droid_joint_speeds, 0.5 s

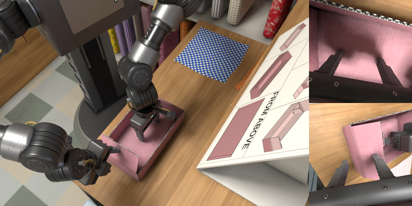R joints 99 45 -105 92 -64 32 126, 529 -253 104, -14 48 -87, -25 83 50, 56. L joints 104 -18 -125 81 -53 18 -152, 478 -79 15, 1 0 -100, 29 -96 0, 78. Torso joints 627. Base. Camera 908 -316 887, -48 30 -83, 63 78 -8

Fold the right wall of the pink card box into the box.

[-0.07, -0.03, 0.03, 0.06, 0.05, -0.08, 0.08, 0.49, 0.00, 0.00, 0.00, 0.00, 0.00, 0.00, 0.00, 0.26, 0.000, 0.000, 0.000, 0.000]
